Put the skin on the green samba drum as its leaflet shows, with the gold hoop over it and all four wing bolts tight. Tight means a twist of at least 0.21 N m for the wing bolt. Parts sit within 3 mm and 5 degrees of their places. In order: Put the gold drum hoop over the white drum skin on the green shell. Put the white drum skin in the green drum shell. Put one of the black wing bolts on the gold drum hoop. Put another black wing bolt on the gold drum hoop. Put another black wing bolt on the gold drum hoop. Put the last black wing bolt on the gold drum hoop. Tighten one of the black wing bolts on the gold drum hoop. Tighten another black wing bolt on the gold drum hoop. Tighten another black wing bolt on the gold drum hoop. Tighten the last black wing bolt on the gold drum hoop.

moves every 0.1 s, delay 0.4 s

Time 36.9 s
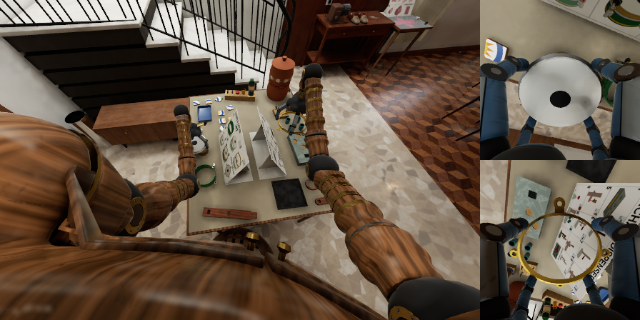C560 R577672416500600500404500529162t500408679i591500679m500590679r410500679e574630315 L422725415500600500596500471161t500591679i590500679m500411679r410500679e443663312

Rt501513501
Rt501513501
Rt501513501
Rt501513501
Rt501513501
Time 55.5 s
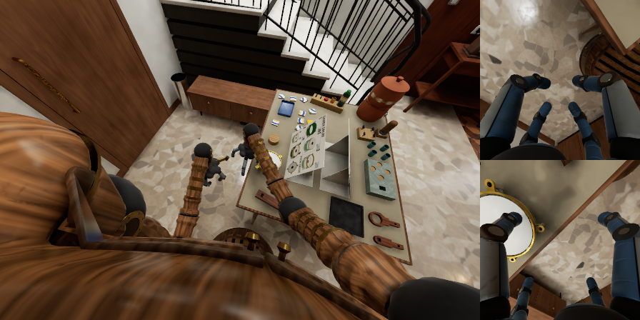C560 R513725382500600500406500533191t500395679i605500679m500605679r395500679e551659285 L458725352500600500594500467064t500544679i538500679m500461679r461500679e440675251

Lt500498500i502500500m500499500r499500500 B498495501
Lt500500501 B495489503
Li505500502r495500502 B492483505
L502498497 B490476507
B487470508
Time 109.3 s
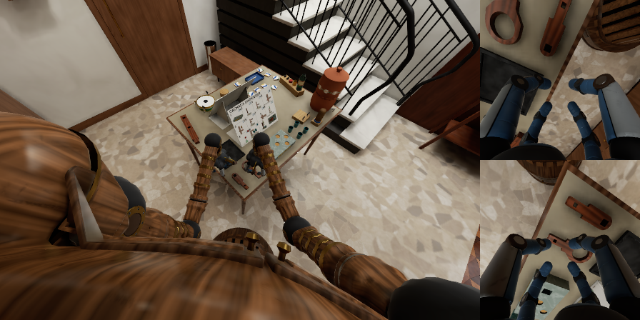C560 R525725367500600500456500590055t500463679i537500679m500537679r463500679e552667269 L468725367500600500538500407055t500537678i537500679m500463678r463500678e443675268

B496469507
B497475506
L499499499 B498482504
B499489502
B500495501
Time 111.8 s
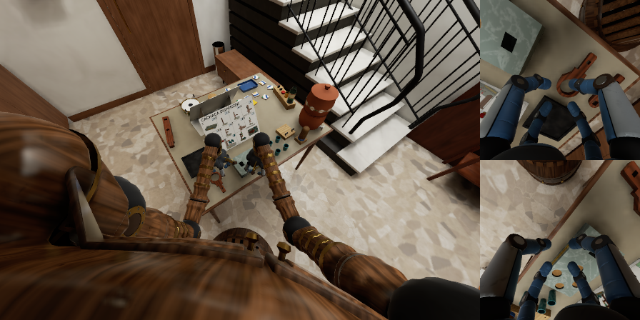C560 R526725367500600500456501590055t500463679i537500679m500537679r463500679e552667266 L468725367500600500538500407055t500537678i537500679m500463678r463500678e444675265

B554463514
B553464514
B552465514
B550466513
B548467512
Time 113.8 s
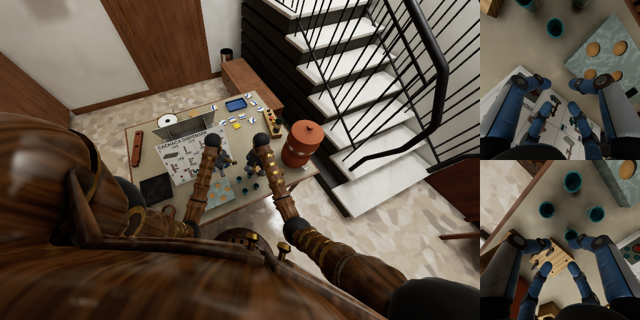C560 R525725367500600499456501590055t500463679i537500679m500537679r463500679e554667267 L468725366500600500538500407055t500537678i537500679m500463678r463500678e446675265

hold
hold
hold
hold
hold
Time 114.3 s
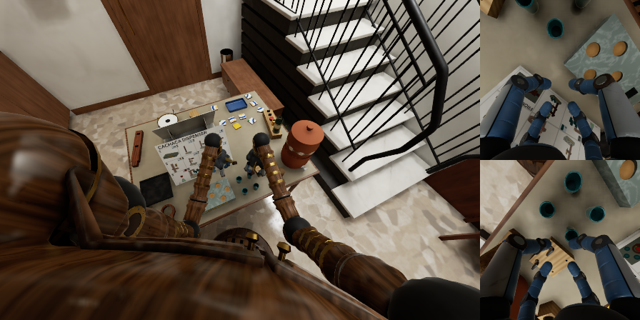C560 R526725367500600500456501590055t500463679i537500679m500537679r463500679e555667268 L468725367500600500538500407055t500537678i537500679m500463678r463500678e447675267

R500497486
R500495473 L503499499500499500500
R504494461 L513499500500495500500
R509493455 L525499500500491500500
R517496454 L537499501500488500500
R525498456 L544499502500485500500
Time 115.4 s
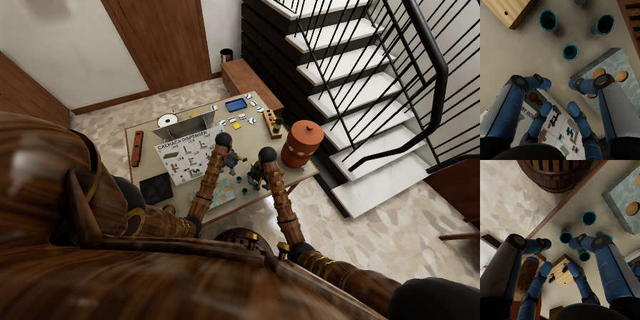C560 R532722343500600500456499590055t500463679i537500679m500537679r463500679e558674244 L483725368500600500555500416055t500537678i537500679m500463678r463500679e449675272

R547504482 L546499503500483499500
R548503490 L545500502500484499500
R548502497 L543500502501485499500
R545502507 L537501502501486499500
R541501515 L531504501500488499500
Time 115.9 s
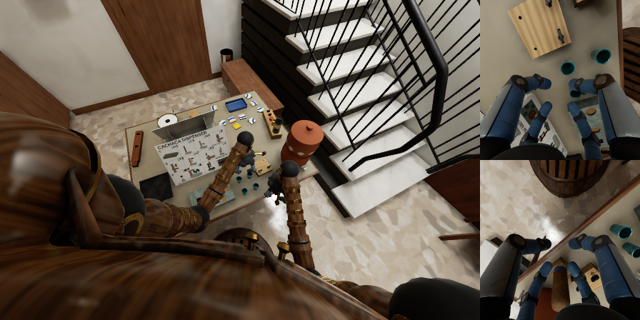C560 R554723327499600500456500590055t500463679i537500679m500537679r463500679e559675225 L509725370499600500579500438055t500537678i537500679m500463678r463500679e455673282

R533500519 L521508500500491499500
R526499520 L511510500500494499500
R518499518501500499500 L504506500501496499500
R513499514
R506499507
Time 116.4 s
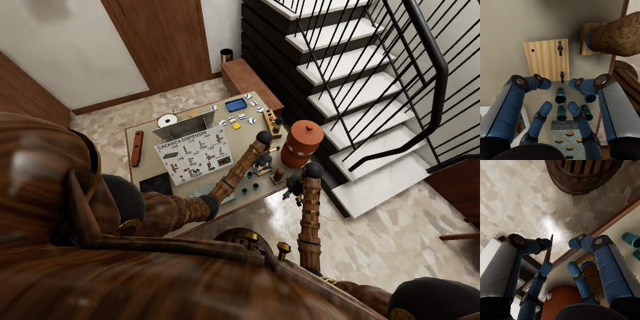C560 R579725328499600500456500590055t500463679i537500679m500537679r463500679e561675227 L531726371499600500593501463055t500537678i537500679m500463678r463500679e464670292

R501498501
hold
hold
hold
hold
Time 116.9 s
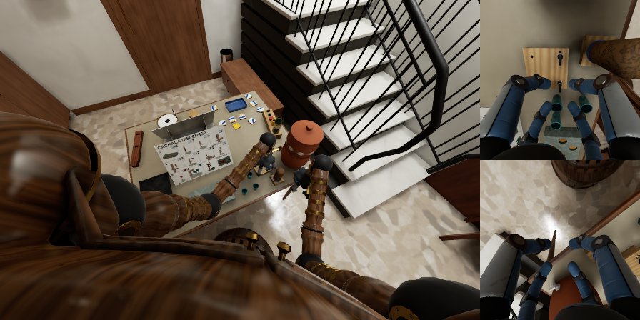C560 R589725336500600500456500590055t500463679i537500679m500537679r463500679e563675237 L534729371500600500595500469055t500537678i537500679m500463678r463500679e465669293

L499500500
L498500500
hold
hold
hold
L500505499t500496500i495500500m500504500r504500500
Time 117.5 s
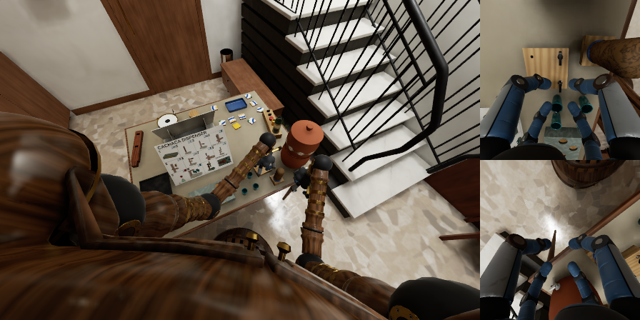C560 R589725336500600500456500590055t500463679i537500679m500537679r463500679e563675237 L534729371500600500595500469055t500537678i537500679m500463678r463500679e465669293

L500511499
L499516498t500496500i495500500m500504500r504500500
L499517498t500496500i495500500m500504500r504500500
L499515499t500496500i495500500m500504500r504500500
L499511499t500496500i495500499m500504500r504500500
L500507499500500499500t500496500i494500499m500504500r505500500
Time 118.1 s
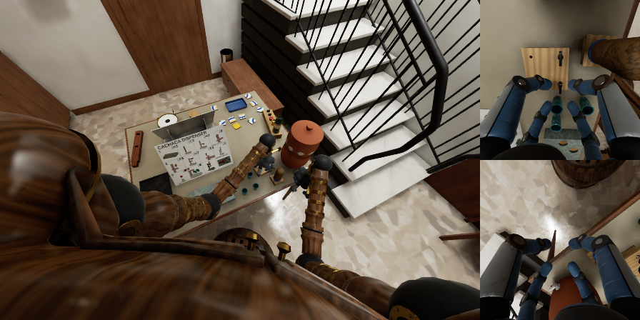C560 R589725336500600500456500590055t500463679i537500679m500537679r463500679e563675237 L534732371500600500595500469049t500534678i534500679m500465679r466500679e465669293

Lt500496500i495500500m500504500r504500500
L499500500t500496500i496500500m500505500r505500500
Lt500496500i496500500m500505500r505500500
Lt500496500i495500500m500505500r505500500
Lt500496500m500505500r505500500
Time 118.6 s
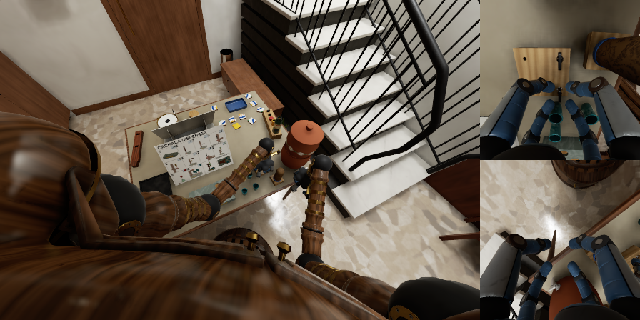C560 R589725336500600500456500590055t500463679i537500679m500537679r463500679e563675237 L534740371500600500595500469038t500528678i527500678m500471679r471500679e465669292

Lt500496500i495500500m500505500r505500500
Lt500496500i495500500m500505500r505500500
Lt500496500i495500500m500505500r505500500
Lt500496501i495500500m500505500r506500500
Li499500500m500506500r506500500
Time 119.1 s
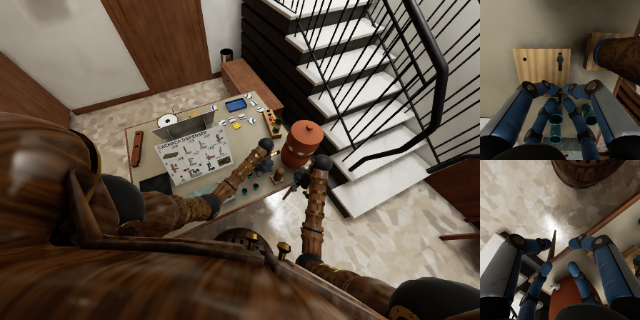C560 R589725336500600500456500590055t500463679i537500679m500537679r463500679e563675237 L534740371500600500595500469024t500521678i520500679m500478679r478500679e465669292

Lt500499499i498500499m500502499r502500499
Lt500494496i489500494m499510494r510500494
Lt500488492i480501488m499518488r518499488
R498500498 L500497499t500484490i476501484m499522485r523499485
R489500490500503500500 L500486499i478503486m498520487r520496487
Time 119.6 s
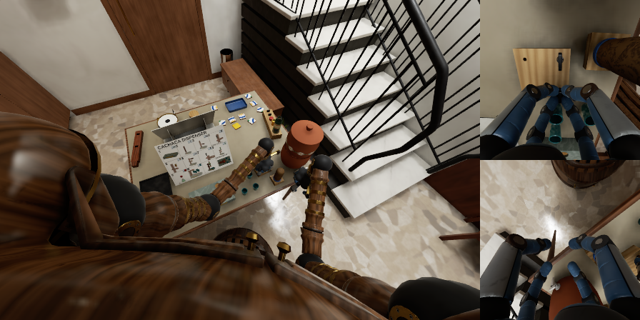C560 R589725336500600500456500590055t500463679i537500679m500537679r463500679e563675237 L534740371500600500595500469013t500517680i516500680m501484680r484500680e465669292

R479499480500505500500 L498474499t500487492i479504487
R469498473500507500500 L494464500r518495488
R462498470500509500500 L488459501i479505487
R455497475500509500500 L475463504
R451496484500509500500 L463473507i479506487r518494489
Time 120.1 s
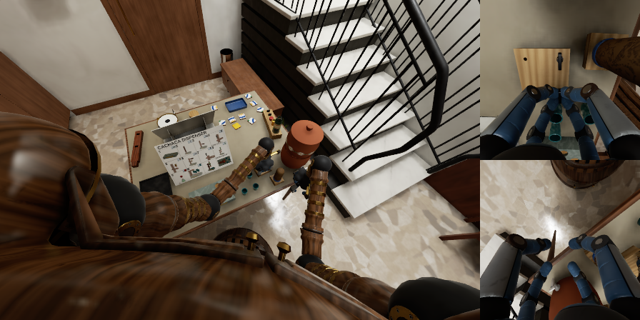C560 R587725334500600500458500591055t500463679i537500679m500537679r463500679e562675234 L534737371500600500595500469006t500513677i512498677m501488677r489503677e465669292

R450493499499509500500 L455486509499500501500
R451491512499509501500 L452495510
R456489525500509501500 L451499510
R461489533500509501500 L451500509i480506486r518493488
R466488539500509501500 L452500509
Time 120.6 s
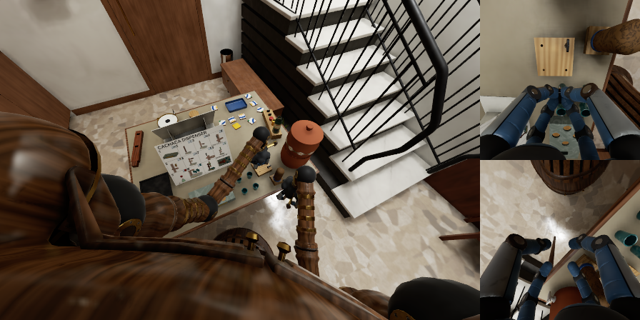C560 R566724322501600501473499596055t500463679i537500679m500537679r463500679e559675220 L524719373501600501595499469006t500513677i512498678m501488677r489502677e462670291

R470488542500510501500 L455500507
R472489544500510501500 L461499507i480507487r517492489
R475490545500509501500 L468499506
R479491547501509500500 L475499504
R484493548501509501500 L481499502i479509486m497519488r518491488
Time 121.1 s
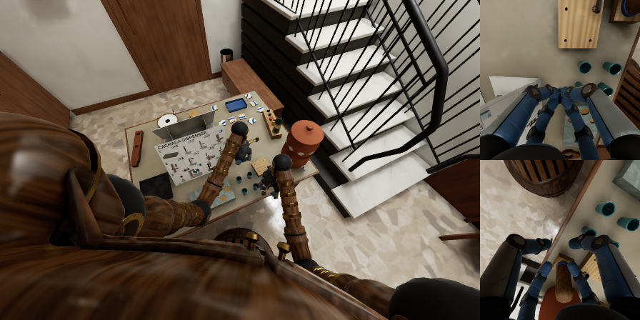C560 R543719336501600500490500600055t500463679i537500679m500537679r463500679e559675236 L498718379501600500595499469006t500513677i511499677m501488677r489502677e455672286

R496499547501509501500 L490499500
R510507544501509501500 L497499499500500501500
R526515532501509501500 L501499499t501487492r518490488
R537520518502508501500
R538521509502507500500 Li479510486r518489489
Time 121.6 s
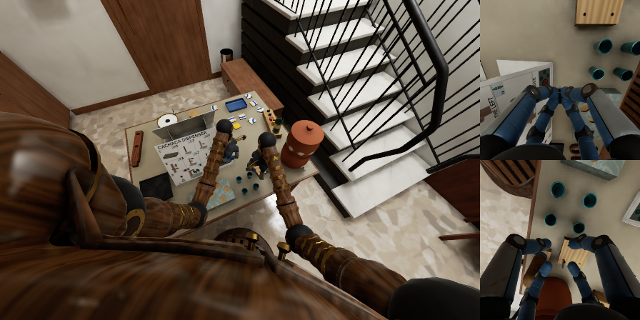C560 R530714361501600499509501600055t500463679i537500679m500537679r463500679e557669264 L481718382501600500595499469007t500514677i512498678m502487677r489502677e452673285

R533520506502507500500
R522518504501505500500
R513517501501504500500 Lt501487492i478511485m496518488r518488488
R505510500
hold
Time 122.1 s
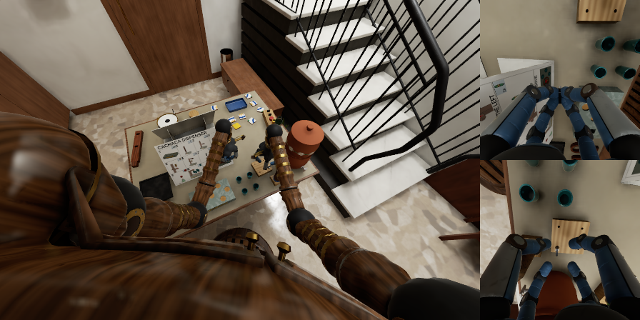C560 R543723377500600499525501597055t500463679i537500679m500537679r463500679e559664275 L480718382500600500595500469007t500514677i512498678m502487677r489502677e452673284

hold
Lt501487492i478512485r518487488
hold
hold
R501499499
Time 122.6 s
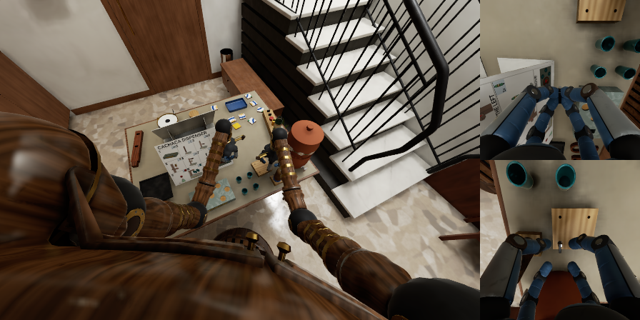C560 R549730378500600500531500595055t500463679i537500679m500537679r463500679e560664275 L480718382500600500595500469007t500514677i512498678m502487677r489502677e452673284

L501499499
Lt501487492i478513485m495519489r518486488
Lt501487492
Lt501487492
Lt501487492
R501502499t500505500i494500500m500495500r504500500 Lt501487492
R501508499 Lt502487492
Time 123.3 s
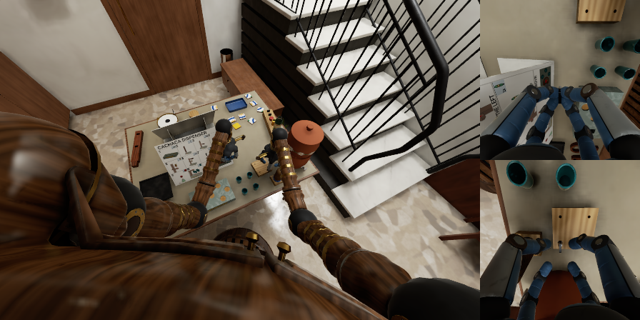C560 R550730378500600500531500595055t500463679i537500679m500537679r463500679e560665274 L481718382500600500595500469007t500513677i512499678m502487677r489502677e452673285

R500514499t500505500i494500499m500495500r505500500 Lt502487492
R500516499t500505500i494500499m500495500r505500500 Lt502487492m494519488
R500515499t500504500i495500500m500495500r505500500 Lt502487492
R500513499t500505500i496500500m500495500r505500500 Lt502487492
R500509498t500505500i495500500m500495500r505500500 Lt502487492
R500504499t500505500i495500500m500495500r505500500 Lt502487492
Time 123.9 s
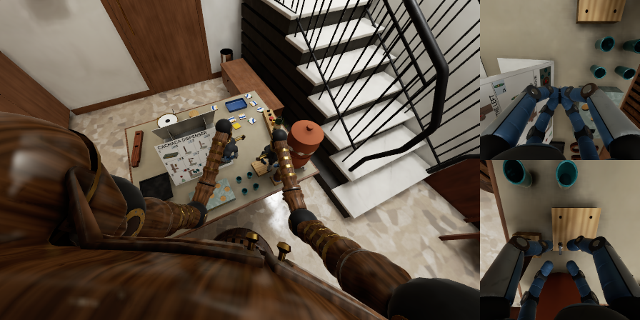C560 R550733379500600500531500595046t500468679i532500679m500533679r467500679e560664275 L481718382500600500595500469007t500514677i512499678m502487677r489502677e452673285

R501501499t500505500i495500500m500495500r505500500 Lt502487492
R501500499t500505500i495500500m500495500r505500500 Lt502487492
Rt500505500i495500500m500495500r505500500 Lt502487492
Rt500505500i495500500m500494500r505500500 Lt502487492
Rt500505500i495500500m500494500r506500500 Lt502487492
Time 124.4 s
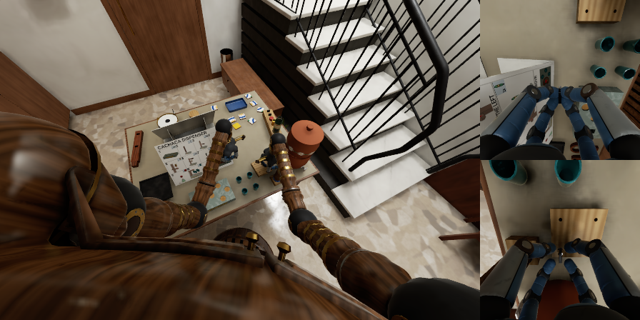C560 R550740378500600500531500595031t500476679i525500679m500526679r474500679e560664274 L481718382500600500595500469007t500514677i512499678m502487677r489502677e452673285

Rt500505500i494500500m500494500r506500500 Lt502487492m493519488
Rt500503500i497500500m500494500r506500500 Lt502487492
Rt500501499i498500499m500498499r502500499 Lt502487492
Rt500507496i489500494m500490494r510500494 Lt502487492
Rt500513492i481500488m500482488r518501488 Lt502487492
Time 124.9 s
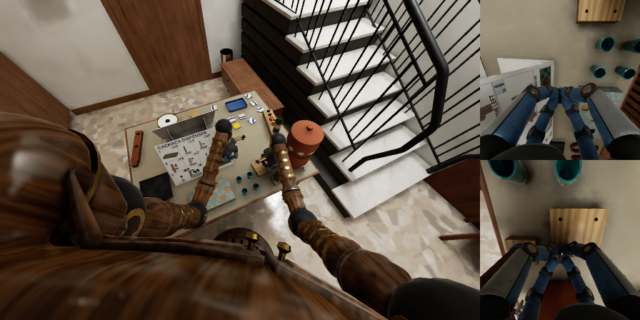C560 R550740379500600500531500595015t500483679i518500679m500518679r481500679e560665274 L481718382500600500595500469007t500514677i512499678m502487677r489502677e452673285

Rt500517490i476499484m499476484r523501485 Lt502487492
Rt500515491i479496486m498479486r520503487 Lt502487492
Ri479496487r519503488 Lt502487492
R500492499m497479487 Lt502487492
R500481499i480495487r518504488 Lt502487492
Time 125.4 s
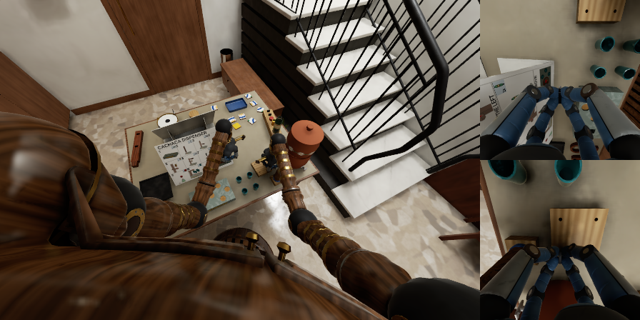C560 R550740379500600500531500595007t500487678i514502678m502513678r487498678e560664274 L481718382500600500595500469007t500514677i512499678m501487677r489502677e452673285

R500469499 L500499498501500500500t502487492
R499460498 Lt502487492
R494456496i479494487 Lt502487492
R487459492 Lt502487492
R477471484i479493487m496480487r518505489 Lt503487492m492519488
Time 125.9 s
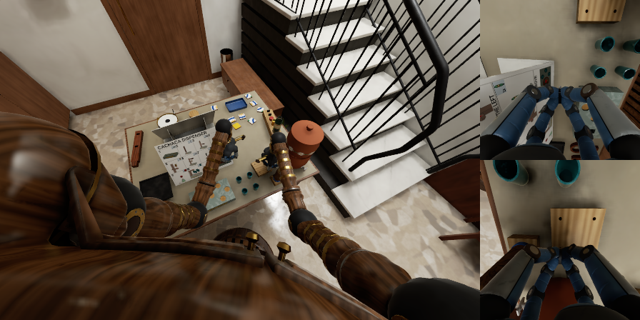C560 R550736379500600500531500595006t500487678i513502678m501513678r488498677e560665274 L481718382500600500595500469007t500514677i512499678m501487677r489502677e452673285

R468488476 Lt503487492
R464500471 Lt503487492
R465504470 Lt503487492
R470504472i479492487r518506489 L501499499t503487492
R475503475 Lt503487492
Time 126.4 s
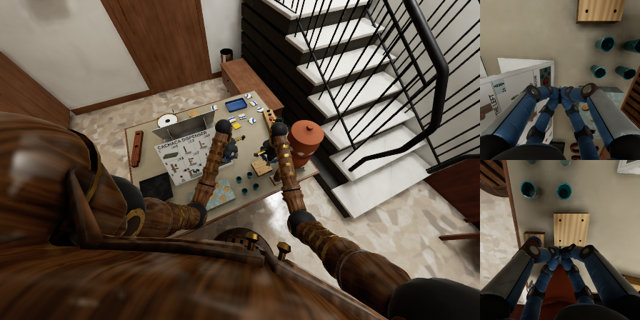C560 R544716375500600501531499595006t500487678i513502678m501513678r488498677e559665273 L481718381500600500595500469007t500514677i512499678m501487677r488502677e452673284

R481502478 Lt503487492
R488502481i479491487m495480487r518507489 Lt503487492
R493500487 Lt503487492
R497499493t501515491i479490487 Lt503487492
R500499498 Lt503487492
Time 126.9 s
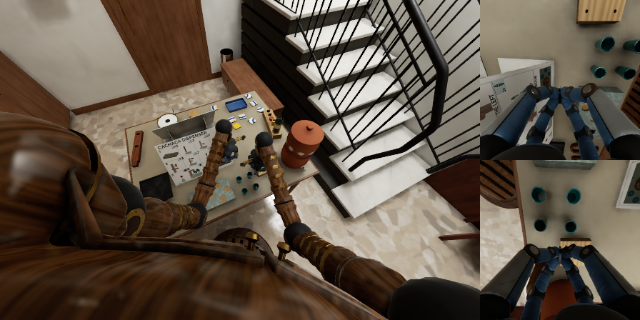C560 R526717360500600500531499595006t500487678i513502678m501513678r487498677e555669262 L481718382500600500595500469007t500514677i512499678m501487677r488502677e452673284

Lt503487492
Rt501515491i479489486m494480487r518508489 Lt503487492
Lt503487492 B498501500
Lt503487492 B494504498
Lt503487492 B487508496
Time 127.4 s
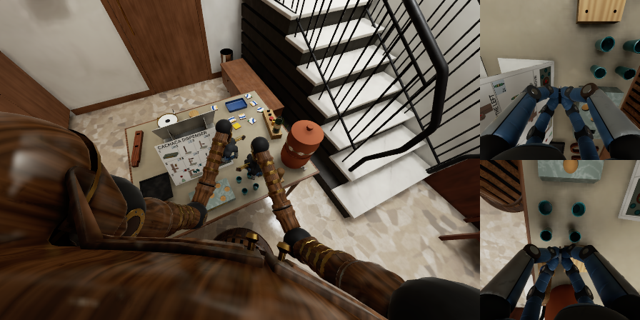C560 R522717355500600500531500595006t500487678i513502678m501513678r487498677e555671258 L481718382500600500595500469007t500514677i512499678m501487677r488502677e452673284

Rt501515490i479488486 Lt503487492m491519488 B479512495
Lt503487492 B472516494
Lt503487492 B466520492
Rt501515491i479487486m493480487r518509489 Lt503487492 B460524490
Lt503487492 B455527489
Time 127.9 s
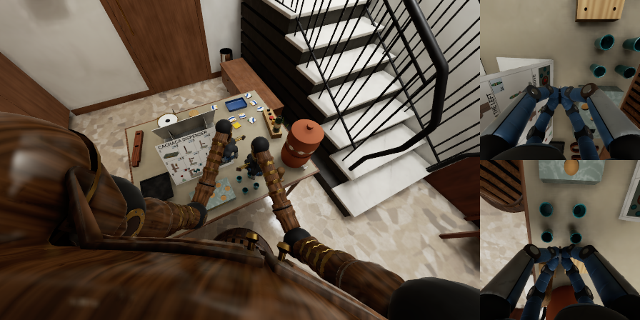C560 R522718354500600500531500595006t500487678i513501678m501513678r487498677e554671257 L480718381500600500595500469007t500514677i512499678m501487677r488502677e451673283

Lt503487492 B451529488
Lt503487492 B448531488
Lt503487492 B445533487
Rt501515491r518510489 Lt503487492 B442535486
Rt501516491 Lt503487492 B440536485
